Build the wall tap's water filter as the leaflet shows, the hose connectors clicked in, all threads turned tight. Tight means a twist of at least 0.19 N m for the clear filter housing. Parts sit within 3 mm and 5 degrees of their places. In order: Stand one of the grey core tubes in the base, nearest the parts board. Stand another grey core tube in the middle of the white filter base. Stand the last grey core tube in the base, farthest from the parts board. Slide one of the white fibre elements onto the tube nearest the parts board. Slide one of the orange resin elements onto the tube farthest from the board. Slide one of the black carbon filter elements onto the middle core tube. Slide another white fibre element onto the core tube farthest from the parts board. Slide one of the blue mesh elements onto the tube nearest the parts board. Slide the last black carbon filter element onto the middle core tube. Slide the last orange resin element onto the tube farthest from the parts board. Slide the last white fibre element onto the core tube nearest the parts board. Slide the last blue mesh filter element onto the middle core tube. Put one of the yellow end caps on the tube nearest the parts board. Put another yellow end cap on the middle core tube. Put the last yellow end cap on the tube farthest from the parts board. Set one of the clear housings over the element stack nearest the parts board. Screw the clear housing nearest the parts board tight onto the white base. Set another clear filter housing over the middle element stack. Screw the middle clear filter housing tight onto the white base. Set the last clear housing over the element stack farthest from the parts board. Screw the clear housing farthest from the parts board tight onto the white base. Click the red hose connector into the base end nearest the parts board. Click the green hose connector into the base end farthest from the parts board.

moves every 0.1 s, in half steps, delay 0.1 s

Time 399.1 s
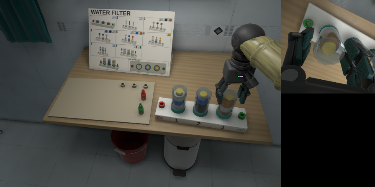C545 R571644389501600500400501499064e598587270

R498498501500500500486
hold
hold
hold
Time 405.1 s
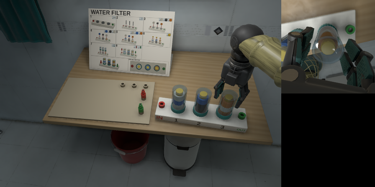C545 R571644390501600500589499455065e595578271

R500500500497398499500e503512501
R499500498497400499500
R499500498498398501500e503512498
R497498499498398501500
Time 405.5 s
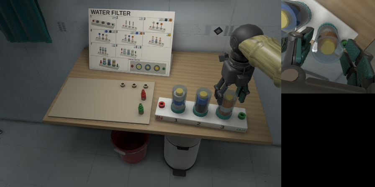C545 R571644390502600500595498530065e596581271

R497500499498400501500e503512501
R498498501498400501500
R500500500498398501500e503512498
R499498498498398501500
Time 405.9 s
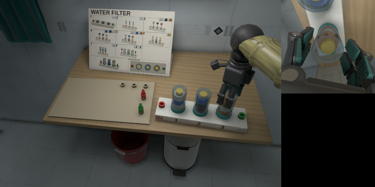C545 R571644390502600500547499589065e597583271

R499498498498398501500e503512501
R500498500498400501500
R500500500498400501500
R497500499498398501500e502508499
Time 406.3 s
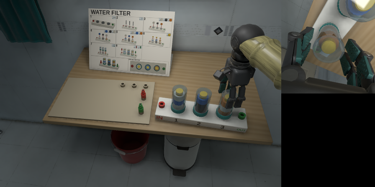C545 R571644389501600500471501596065e597584271

R497498499500398500500
R500500500498400501500e503512501
R500498500498398501500
R500500500498398501500e502508499
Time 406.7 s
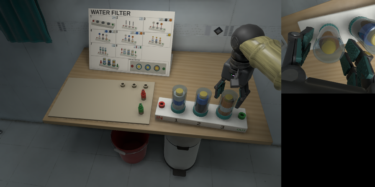C545 R571644390501600500412501548065e597586271

R500500500497400499500
R500498500499430498500
R498498501500470500500
hold
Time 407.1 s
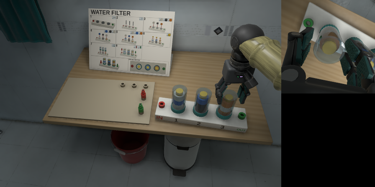C545 R571644390502600500400502498065e597587271

R499500498500500500485
hold
hold
hold
